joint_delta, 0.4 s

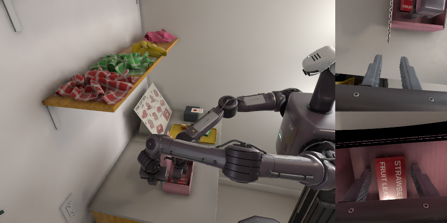R joints 86 -8 -112 46 -66 4 145, 603 36 20, 16 0 -99, 3 -100 0, 64. L joints 109 22 -129 55 -61 47 42, 649 188 176, 0 -31 -95, -100 -2 1, 28. Torso joints 761. Base. Camera 433 752 911, 22 -82 -53, -97 -23 -5

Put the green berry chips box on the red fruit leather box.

R572527524567453524524500 L501501501501500499500500 B500500500
